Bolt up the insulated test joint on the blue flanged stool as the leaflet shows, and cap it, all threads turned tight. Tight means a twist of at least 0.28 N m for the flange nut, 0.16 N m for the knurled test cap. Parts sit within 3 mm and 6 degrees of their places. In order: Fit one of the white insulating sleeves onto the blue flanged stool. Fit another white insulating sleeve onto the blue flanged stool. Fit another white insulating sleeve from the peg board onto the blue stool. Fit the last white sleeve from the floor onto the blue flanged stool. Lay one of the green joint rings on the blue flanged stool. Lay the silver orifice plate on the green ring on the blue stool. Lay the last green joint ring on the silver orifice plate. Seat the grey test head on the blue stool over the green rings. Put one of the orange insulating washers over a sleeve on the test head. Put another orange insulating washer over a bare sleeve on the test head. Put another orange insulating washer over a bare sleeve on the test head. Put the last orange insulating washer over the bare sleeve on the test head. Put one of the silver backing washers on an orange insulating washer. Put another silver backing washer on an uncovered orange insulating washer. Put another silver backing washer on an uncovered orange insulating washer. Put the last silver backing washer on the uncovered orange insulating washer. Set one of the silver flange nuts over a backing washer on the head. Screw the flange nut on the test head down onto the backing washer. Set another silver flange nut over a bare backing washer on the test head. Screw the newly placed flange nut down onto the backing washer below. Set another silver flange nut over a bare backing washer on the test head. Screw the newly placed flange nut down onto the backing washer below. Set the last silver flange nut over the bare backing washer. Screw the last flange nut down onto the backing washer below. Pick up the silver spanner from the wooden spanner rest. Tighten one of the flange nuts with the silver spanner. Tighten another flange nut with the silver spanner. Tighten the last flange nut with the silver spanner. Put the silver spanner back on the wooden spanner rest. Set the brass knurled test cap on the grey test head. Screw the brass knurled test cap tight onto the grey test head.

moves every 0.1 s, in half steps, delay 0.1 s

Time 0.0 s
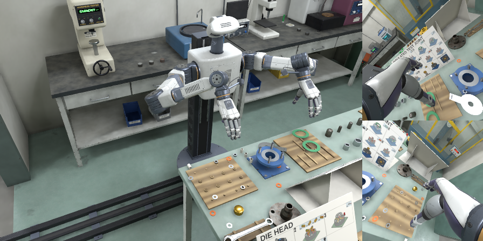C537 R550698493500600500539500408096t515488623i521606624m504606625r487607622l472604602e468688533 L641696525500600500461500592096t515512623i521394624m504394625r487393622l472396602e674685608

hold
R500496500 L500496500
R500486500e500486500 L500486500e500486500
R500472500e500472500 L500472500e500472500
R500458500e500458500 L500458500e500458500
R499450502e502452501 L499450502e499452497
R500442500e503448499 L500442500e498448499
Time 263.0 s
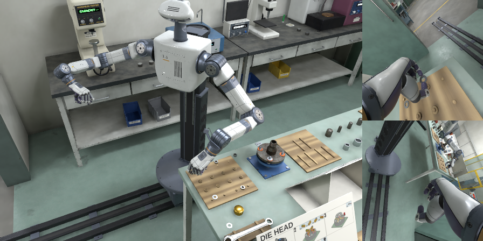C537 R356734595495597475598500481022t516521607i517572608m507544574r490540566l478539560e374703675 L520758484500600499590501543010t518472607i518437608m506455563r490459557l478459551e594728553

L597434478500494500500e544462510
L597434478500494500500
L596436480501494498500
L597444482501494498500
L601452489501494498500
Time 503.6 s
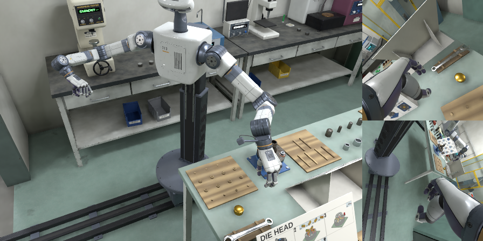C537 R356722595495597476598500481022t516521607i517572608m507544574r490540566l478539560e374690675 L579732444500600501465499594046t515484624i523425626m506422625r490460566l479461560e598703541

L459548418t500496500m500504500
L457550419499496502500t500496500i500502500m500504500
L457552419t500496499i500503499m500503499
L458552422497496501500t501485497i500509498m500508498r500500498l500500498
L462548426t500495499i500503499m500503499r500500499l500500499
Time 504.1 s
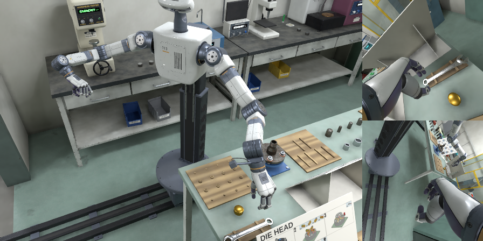C537 R357722595495597476598500481022t516521607i517572608m507544574r490540566l478539560e374690675 L570743424500600501462499592034t515478624i523429625m506429625r490460566l479461560e579704525

L467540440498498499500t501490498i500505499m500505499r500500498l500500498
L475528459t499506501i500496501m500497501r500500501l500500501
L483518476
Lt499507502
hold
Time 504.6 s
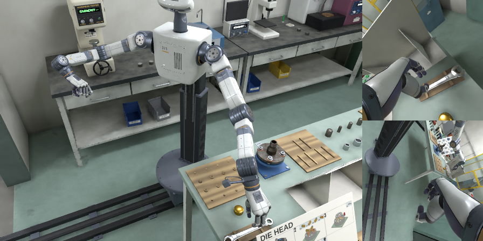C537 R356722595495597476598500481022t516521607i517572608m507544574r490540566l478539560e374690676 L564750412500600500460500592030t515475624i523430625m506430625r490460566l478461559e566701517

hold
hold
hold
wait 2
R500504500 L500504500
R500516500e500516500 L500516500e500514500
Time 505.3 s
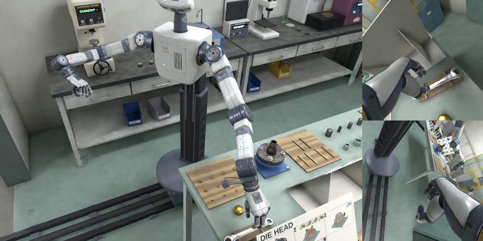C537 R356722595495597475598500481022t516521607i517572608m507544574r490540566l478539560e374690676 L564750412500600500461500592032t515477625i523430625m506430625r490460566l478461559e566701518

R500530500e500530500 L500530500e500530500
R500536500e500538500 L500536500e500538500
R500526500e500528500 L500526500e500528500
R500510500 Le500512500
hold
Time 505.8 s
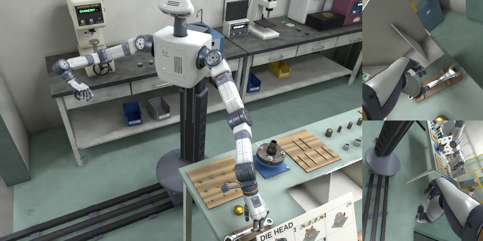C537 R356728595495597475598500481022t516521607i517572608m507544574r490540566l478539560e374697675 L564757412500600500461500592032t515477625i523430625m506430625r490460566l478461559e566707518

hold
hold
hold
L498502499
L496502500
hold
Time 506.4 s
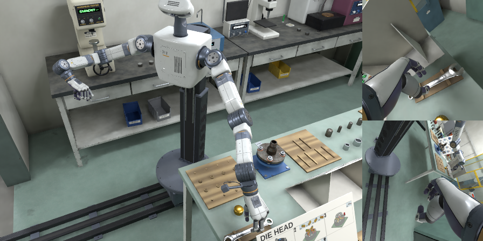C537 R356728595495597475598500480022t516521607i517572608m507544574r490540566l478539560e374697675 L564757412500600500461500592032t515477625i523430625m506430625r490460566l478461559e566707518

hold
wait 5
L497514501500498500500
L497530501
L495548502500498500500
L495556502500498500500
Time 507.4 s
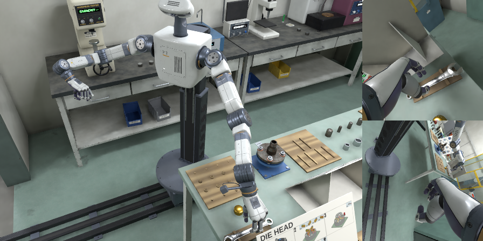C537 R357728595495597475598500481022t516521607i517572608m507544574r490540566l478539560e374697675 L563760413500600500460500592032t515477625i523430625m506430625r490460566l478461559e564708518

L495552502500498500500
L498538499
L498520499
hold
hold
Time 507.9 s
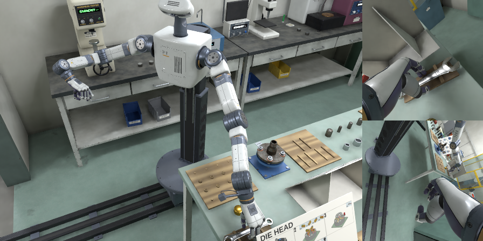C537 R356728595495597475598500481022t516521607i517572608m507544574r490540566l478539560e374697675 L562770413500600500459500591032t515477625i523430625m506430625r490460566l478461559e561708517

L502500501t500494500i500504500m500504500
hold
Lt500494500i500504500m500504500
Lt500495500i500504500m500504500
Lt500496500i500504500m500504500
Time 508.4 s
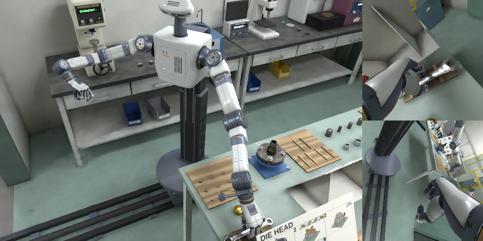C537 R356728595495597475598500480022t516521607i517572608m507544574r490540566l478539560e374697675 L563770413500600500459500591020t515470625i523435625m506435625r490460566l478461559e561709517

Lt500495500i500504500m500504500
Lt500499500i501500500m501500500
Lt501491497i500503499m500504498r500500499l500500499
Lt502483494i499507498m500508497r500500497l501500497
Lt503477491i498511496m499511495
Lt502479492r500500497l501499497
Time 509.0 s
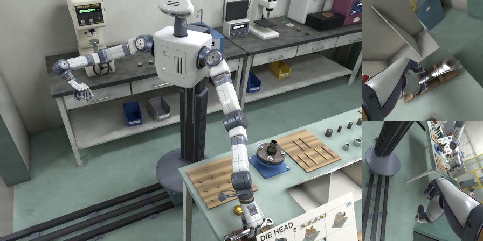C537 R357728595495597475598500481022t516521607i517572608m507544574r490540566l478539560e374697675 L563770413500600500459500591015t515467624i524437625m506436625r490460564l479461557e561709517

Lt502479492i498511496m499511495r500500497
Lr500500497l500500498
Li499511497m500511496r500500497l500500498
hold
Lr500499497l500499498
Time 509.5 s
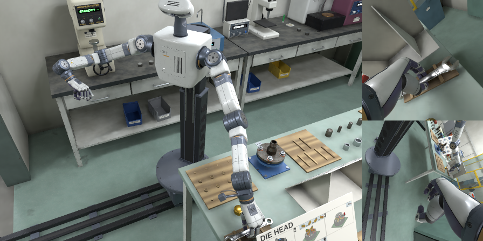C537 R357728595495597475598500481022t516521607i517572608m507544574r490540566l478539560e374697675 L563770413500600500459500591014t515466624i524437625m506437625r491460560l479460554e561709517

L500492500
L500476500
L500454500r499499499l500499498
L500436500
L500420500
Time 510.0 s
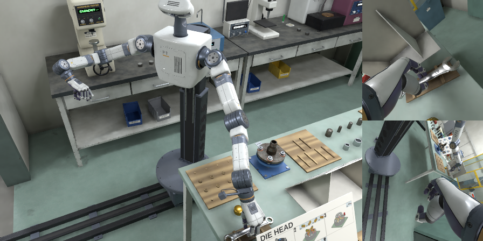C537 R357728595495597475598500481022t516521607i517572608m507544574r490540566l478539560e374697675 L563765413500600500459500591014t515467624i524437625m507437625r490459557l478459551e564708518

L502412501r500498499
L507414508
L518430522
L534454541502502501500
L547478558e578512546
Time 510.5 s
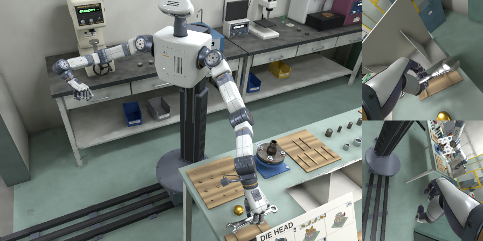C537 R356728595495597475598500480022t516521607i517572608m507544574r490540566l478539560e374697675 L565746415500600500459500591014t515466624i524437625m507437625r490457556l478458551e572707520

L556494569500502500500
L559498575500502500500
L561498576
L563498577
L561500576
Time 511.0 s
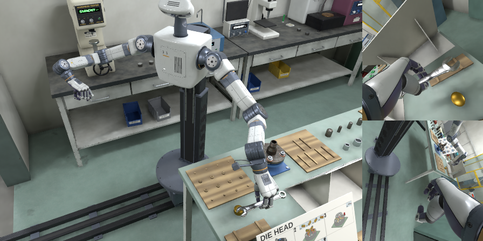C537 R357728595495597475598500480022t516521607i517572608m507544574r490540566l478539560e374697675 L577744431500600500460500592014t515466624i524437625m507437625r490457556l478458551e590710533

L561500576502502501500
L561500576
L560498573500502500500
L561500576
L561500576
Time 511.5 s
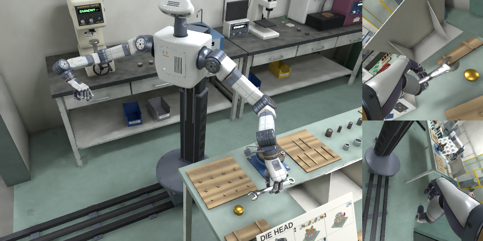C537 R357728595495597475598500480022t516521607i517572608m507544574r490540566l478539560e374697676 L594744451500600499461501592014t515466624i524437625m507437625r490457556l478458551e606711555

L561500576
L559500575502502501500
L559500575
L561500576
L561500576e508504575
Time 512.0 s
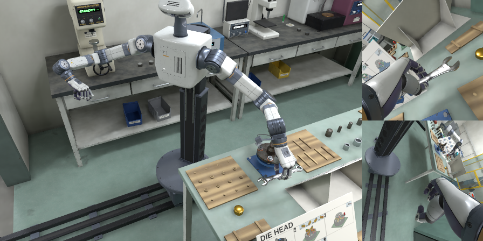C537 R357728595495597475598500480022t516521607i517572608m507544574r490540566l478539560e374697675 L609744469499600500462500593014t515466624i524437625m507437625r490457556l478458551e609715575

L559500575501502498500
L560498573
L559500575
L559500575
L561500576
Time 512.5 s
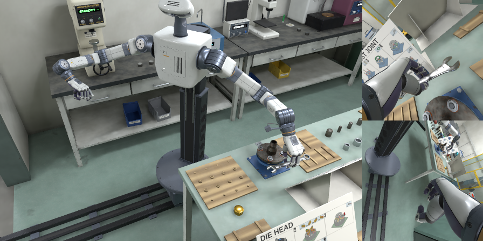C537 R357728595495597475598500480022t516521607i517572608m507544574r490540566l478539560e374697675 L624744487500600500463500593014t515466624i524437625m507437625r490457556l478458551e610716592

L561498576500502500500t503479492
L561498576
L559500575
L559500575
L559500575
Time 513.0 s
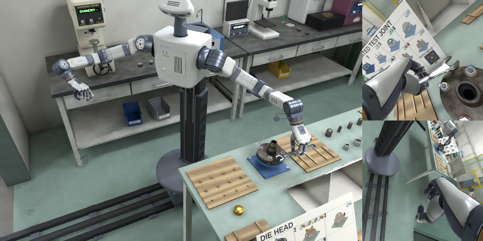C537 R357728595495597475598500480022t516521607i517572608m507544574r490540566l478539560e374697675 L639744506500600500464500593014t516467624i524437625m507437625r490457556l478458551e608714607

L562500574500502500500e487500540
L550512562e480516524
L528532538e478522509
L512536517
L503522504
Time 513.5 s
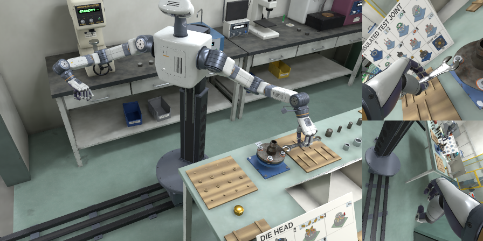C537 R357728595495597475598500481022t516521607i517572608m507544574r490540566l478539560e374697675 L650748520500600499465500594014t516467624i524437625m507437625r490457556l478458551e604717613

hold
hold
hold
hold
hold
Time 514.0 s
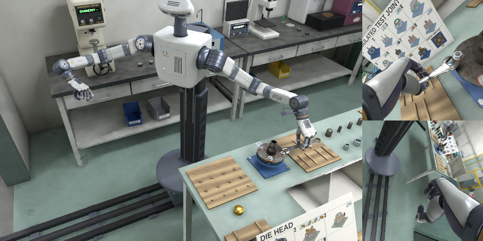C537 R357728595495597475598500481022t516521607i517572608m507544574r490540566l478539560e374697675 L650750520500600500465500594014t516467624i524437625m507437625r490457556l478458551e603717613

hold
L495496496
L488496492503500499500
L485496490
L486498491
hold
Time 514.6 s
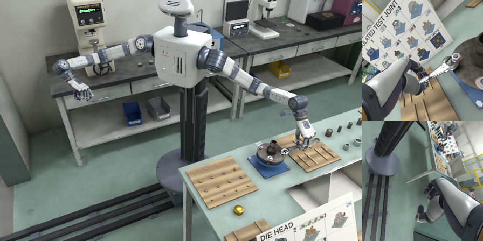C537 R357728595495597475598500481022t516521607i517572608m507544574r490540566l478539560e374697675 L649750519501600501465499594014t515467624i524437625m507437625r490457556l478458551e604717613

hold
hold
hold
hold
L496498498
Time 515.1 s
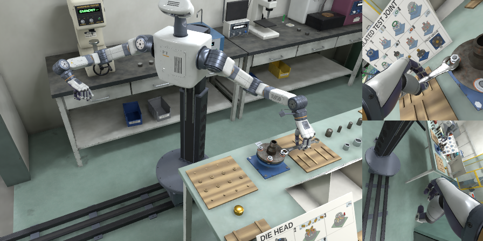C537 R357728595495597475598500480022t516521607i517572608m507544574r490540566l478539560e374697675 L648750518500600501465499594014t516467624i524437625m507437625r490457556l478458551e604717612

L492498494
L490498493
L488498492
hold
hold
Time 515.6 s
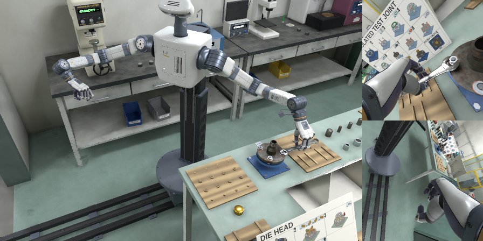C537 R357728595495597475598500481022t516521607i517572608m507544574r490540566l478539560e374697675 L646750517500600501465499594014t515467624i524437625m507437625r490457556l478458551e604718612

L496500498
hold
hold
L503498488500514500500t502479493i498512496m499511495
L508498479500526500500
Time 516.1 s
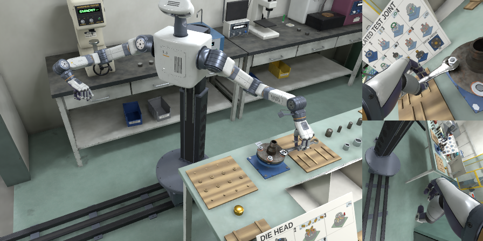C537 R357728595495597475598500481022t516521607i517572608m507544574r490540566l478539560e374697675 L646750516500600501467499594014t516467624i524437625m506437625r490457556l478458551e604717611

L508498479500522500500
L504498491
L501498498498502499500
hold
hold
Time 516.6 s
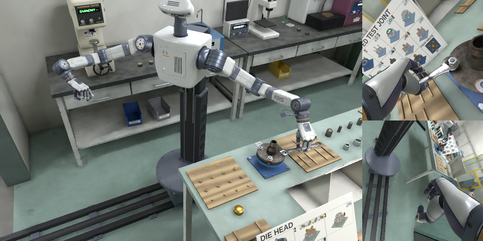C537 R356728595495597475598500480022t516521607i517572608m507544574r490540566l478539560e374697675 L647750514501600500477500597014t516468625i524438625m506438625r490457556l478458551e606716609

hold
L503500488500512500500
L505498480500524500500t502478491m500509496
L504498482500520500500
hold
hold
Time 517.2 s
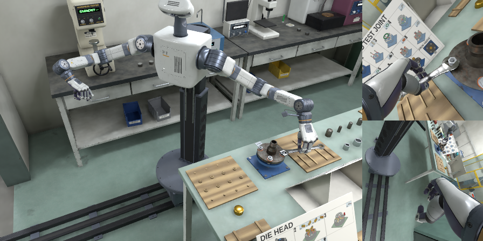C537 R357728595495597475598500481022t516521607i517572608m507544574r490540566l478539560e374697675 L648750511501600500488500599014t516468624i524438625m507438624r490457556l478458551e608714606

L500498500
hold
L501500494500508500500
L502500483500520500500
L503498479500522500500
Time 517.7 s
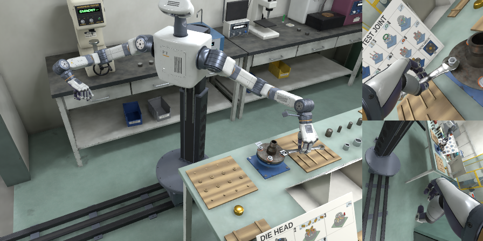C537 R357728595495597475598500481022t516521607i517572608m507544574r490540566l478539560e374697675 L648750511501600500489500599014t516468624i524438625m507438624r490457556l478458551e609714606

L502498486500514500500
hold
hold
hold
L501498489500512500500
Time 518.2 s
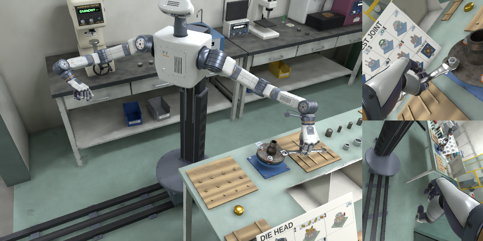C537 R356728595495597475598500481022t516521607i517572608m507544574r490540566l478539560e374697675 L648750508501600500499500600014t516468624i524438625m507438624r490457556l478458551e610713602

L501500480500524500500
L501498480500522500500
hold
L499498497
hold
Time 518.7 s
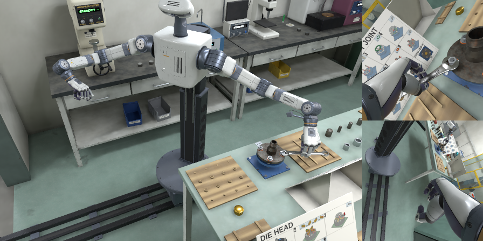C537 R357728595495597475598500481022t516521607i517572608m507544574r490540566l478539560e374697675 L648750506501600500511500599014t516468624i524438625m507438624r490457556l478458551e612711598

hold
L499500488502512501500
L497500479502522501500
L499498479500520500500
hold
